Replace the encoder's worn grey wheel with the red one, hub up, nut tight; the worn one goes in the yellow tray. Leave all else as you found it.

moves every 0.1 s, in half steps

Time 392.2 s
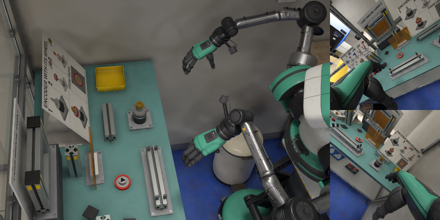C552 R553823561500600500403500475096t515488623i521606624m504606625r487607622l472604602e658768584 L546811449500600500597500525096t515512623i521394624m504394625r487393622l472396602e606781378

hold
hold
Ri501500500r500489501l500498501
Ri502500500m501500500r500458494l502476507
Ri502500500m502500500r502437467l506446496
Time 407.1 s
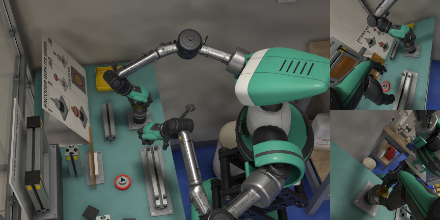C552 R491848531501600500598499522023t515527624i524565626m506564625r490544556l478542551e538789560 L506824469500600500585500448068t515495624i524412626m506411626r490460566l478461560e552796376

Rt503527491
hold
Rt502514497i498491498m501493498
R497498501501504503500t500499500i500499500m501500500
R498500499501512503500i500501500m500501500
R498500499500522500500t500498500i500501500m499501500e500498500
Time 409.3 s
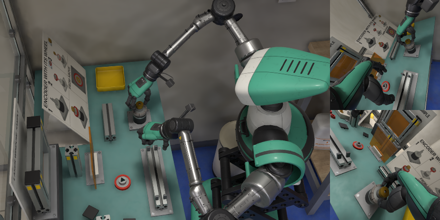C552 R491848531500600500415500447038t515520624i524573625m506573625r490540566l478539559e572776598 L506824469500600500585500448068t515495624i524412626m506411626r490460566l478461560e552796376

R501500498502578501500e489520502
R500498500502588501500e473522493
R501498498501598503500
R501498498502606501500
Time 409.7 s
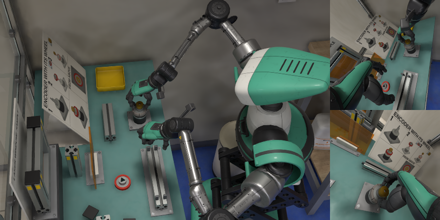C552 R491848531500600499401500516038t515520624i524573625m506573625r490540566l478539559e567779595 L506824469500600500585500448068t515495624i524412626m506411626r490460566l478461560e552796376

R499498497502612501500
R499500497500614500500e426476417
R501502498501614498500
R503500499501614498500e437486408
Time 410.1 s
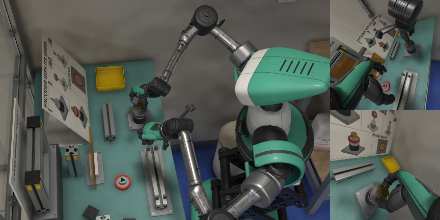C552 R491848531499600499437501578038t515520624i524573625m506573625r490540566l478539559e552775580 L506824469500600500585500448068t515495624i524412626m506411626r490460566l478461560e552796376

R504500498501616498500
R504498498501616498500e453512424
R504502498501606498500e463516438 Le501496498
R503502499501584498500e475506448
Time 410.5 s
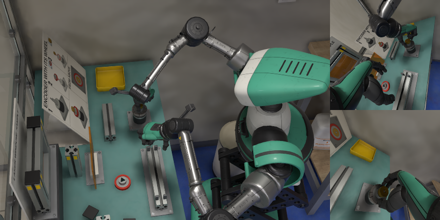C552 R491848531499600500522500598038t515520624i524573625m506573625r490540566l478539559e543777565 L506824469500600500585500448068t515495624i524412626m506411626r490460566l478461560e552796376

R501498498499558497500
R503500499499528497500
hold
R500498500500500500500
hold
Rt500504500i500496500m500496500
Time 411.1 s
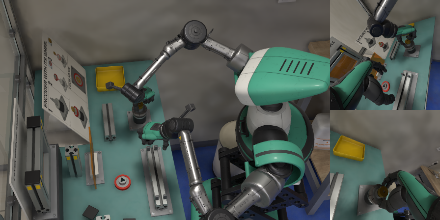C552 R491848531500600500540500592038t515520624i524573625m506573625r490540566l478539559e541777560 L506824469500600500585500448068t515495624i524412626m506411626r490460566l478461560e552795376

R503500499500496500500t500505500i500495500m500495500
R503500499500494500500i500495500m500495500
R502500501500492500500t500504500i500495500m500495500
R500500500500490500500i500498500m500499500e504490501
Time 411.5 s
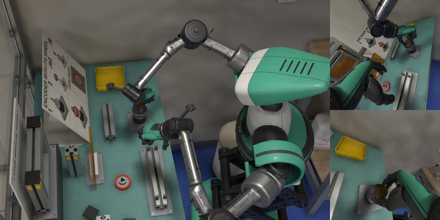C552 R492848530500600500537500593029t515525624i524569625m506568625r490540566l478539559e541777561 L506824469500600500585500448068t515495624i524412626m506411626r490460566l478461560e552795376

R500500500500484500500t502525492i499488497m499489496r500500498l501500499
R500500500500468500500t505543480i497478492m499481491r500500497l501500497
R500500500500434500500t505542479i497477491m499482491r500500497
R501498503500402500500t504538482m500483492r500500497l501500497e533474550
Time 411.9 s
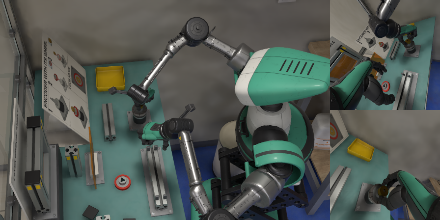C552 R492848530500600500510500599022t516529624i524568625m505564624r490540563l479539557e543774564 L506824469500600500585500448068t515495624i524412626m506411626r490460566l478461560e552795376

R501498503500388500500t503532486i497480494m500485494r500500497
R499498502500386500500t502526490i498484495m501489496r500500497l500500498e550482571
R498500499500386500500t501520494i498488497m500492498r500500497l500500498
R499500497500386500500t500514496i499490497m501494498l500500498e561524591
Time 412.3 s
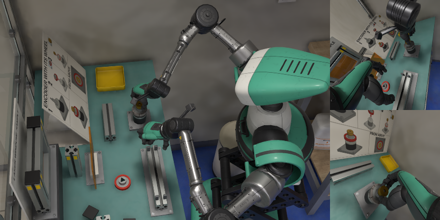C552 R492848531500600500433500575023t515529624i524568626m506565625r490540560l479540554e554771578 L507824469500600500585500448068t515495624i524412626m506411626r490460566l478461560e552795376

R499500497500386500500t501509498i498492499m500496499r500501497l500501498
R501500496498388499500t501506499i499494499m501497499l500501498
R501500496498392499500t502506499e565554572
R502500494500396500500r499502499l500501499
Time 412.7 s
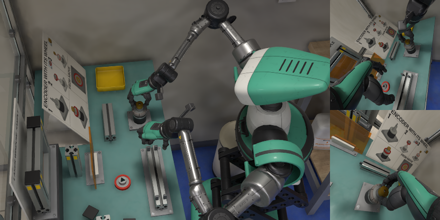C552 R491848531500600500400500503025t514527624i524568626m506566625r490541557l479540552e567780596 L506824470500600500585500448068t515495624i524412626m506411626r490460566l478461560e552795376

R502500497500404500500l500501500
R502500497498410499500t503508498i499494498m500495498
R501500496497414498500t503509498
R502500494497416498500t503511497i499494498m500494498e491540503 Le499500502
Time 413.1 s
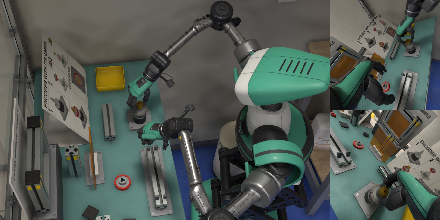C552 R491848531500600501416500446025t514527624i524567625m506566625r490542556l478541551e572786601 L506824469500600500585500448068t515495624i524412626m506411626r490460566l478461560e552795376

R502498494498416499500t503516496i499492498m500493498e478552497 Le499500502
R502500497498408499500t504522494i499490498m500491497e460560484
R502500497499396497500t504523493i498490497m500490496
R502500494499386497500t503522493i498490497m500491496l500500499
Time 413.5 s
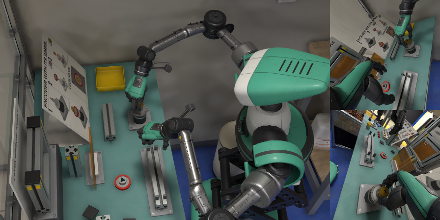C552 R491848531499600501475501403023t515527624i524566625m506565625r490542556l478541552e565797598 L506824469500600500585500448068t515495624i524412626m506411626r490460566l478461560e552796376

R502500494499384497500t503518495i498491498m500493497r500501499
R502500497499384497500t502516495i499493498m500494498e420506422
R502500497499384497500t501515496m500495498
R502500497501384498500t500514496i499493498e429490407
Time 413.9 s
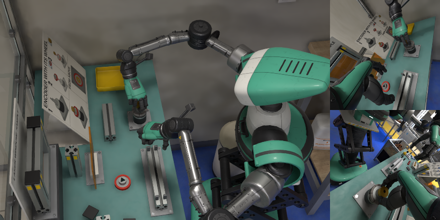C552 R491848531499600500547500412024t517527624i524566625m506565625r490543556l478542551e549799583 L506824469500600500585500448068t515495624i524412626m506411626r490460566l478461560e552795376

R502500497503384499500m500495498
R501498498504386498500t500517495i499492498m500495498e452486411
R499498497504388498500t500519495i499491498m500493498e465462417
R499498497504404498500t500521494i498490497m500492497e481448436
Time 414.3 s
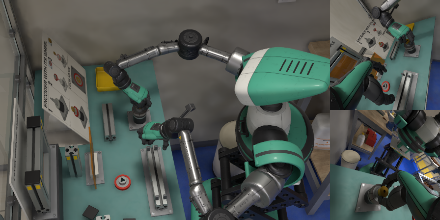C552 R491848531499600499599500485024t517527624i524567625m506565625r490543556l478541551e539794566 L506824469500600500585500448068t515495624i524412626m506411626r490460566l478461560e552795376

R501498498503426499500i498489497e491452457
R500498500503454499500t499518495i498489497m500492497
R500498500503480499500t498516495i499490497m500493497
R500498500503494499500t498515496i499491498m500493498
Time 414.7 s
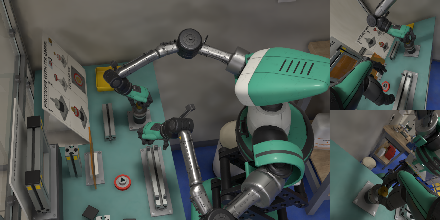C552 R491848530500600499598500522024t517528624i524567625m506565625r490543556l478541551e538788560 L506824469500600500585500448068t515495624i524412626m506411626r490460566l478461560e552795376

Rt499514496m500494498
hold
R500500500500502500500t500507499i499496499m500497499
R500500500500504500500t501500500i500499500m500499500
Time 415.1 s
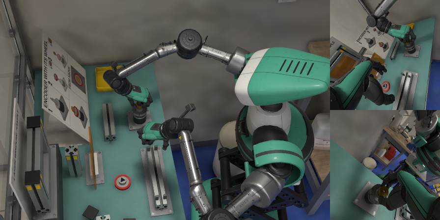C552 R491848530500600500598500522024t516528624i524567626m506566625r490543556l478541551e538788560 L506824469500600500585500448068t515495624i524412626m506411626r490460566l478461560e552795376

R500500500500512500500t500499500i500501500m500501500
R500500500500520500500t500499500i500502500m500501500
R500500500500546500500t500498500i500502500m500502500e505500513
R500500500500580500500t500498500i500502500m500503500
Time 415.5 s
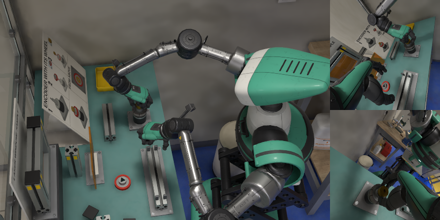C552 R491848530500600500600500504029t516525625i525570626m506568625r490543556l478541551e538789561 L506824469500600500585500448068t515495624i524412626m506411626r490460566l478461560e552795376

R501498503499604502500t500495500i499504500m500505500r500498504l501499503e522504559
R502500504499614502500t499496500r500499503l500499503
R503498502500616500500m500503500r500498507l501498506e549494587 L502498501
R502496501497616501500r500500504l500499503
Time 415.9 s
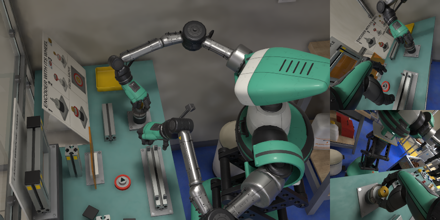C552 R491848531500600501573501432037t515521625i524574626m506573626r490541560l478540554e545789576 L506824469500600500585500448068t515495624i524412626m506411626r490460566l478461560e552795376

R503498499497616501500r500500504e569488590
R503498499497614501500r500500502l500500502
R503498499497614501500r500500502e581482573 Le498502503
R502496501499616502500
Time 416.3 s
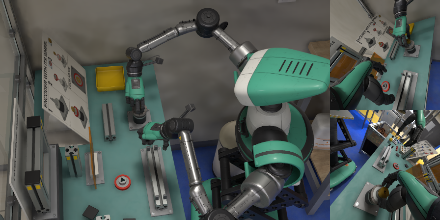C552 R491848531501600501498501400038t515520625i524574626m506573626r490541564l478539558e560786592 L506824469500600500585500448068t515495624i524412626m506411626r490460566l478461560e552795376

R503498502499608502500r500499501l501500502
R503500499498594503500r500499501e552464524
R501498498498586503500
R501498498499580502500r500500501e524460500
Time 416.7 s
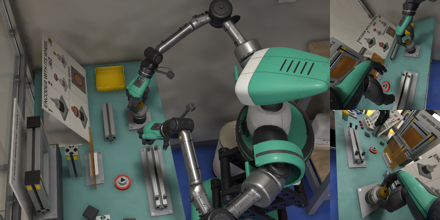C552 R491848531500600500439500421038t515520625i524574626m506573626r490540565l479539559e571779598 L507824469500600500585500448068t515495624i524412626m506411626r490460566l478461560e552795376

R504500498500574500500e512484501
R503500499502570501500e500500500
R500498500502576501500e487514498
R500500500502588501500e470524491
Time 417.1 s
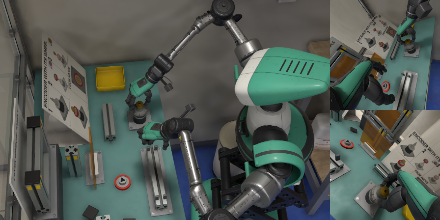C552 R491848531501600500404501471038t515520625i524574626m506573626r490540566l479539559e571778598 L506824469500600500585500448068t515495624i524412626m506411626r490460566l478461560e552795376

R500498500502600501500
R498498499500608500500
R499498497502612501500e426472427
R501500498502616501500
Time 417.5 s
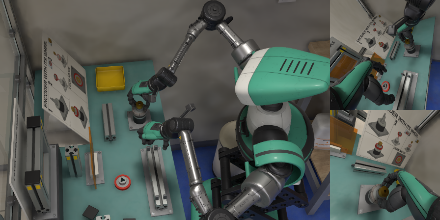C552 R491848531500600499411500545038t515520625i524574626m506573626r490540566l479539559e560777589 L506824469500600500585500448068t515495624i524412626m506411626r490460566l478461560e552795376

R501500498503616499500e430484412
R503500499501614498500e437486408
R503500499501614498500
R503498499501616498500e454514426
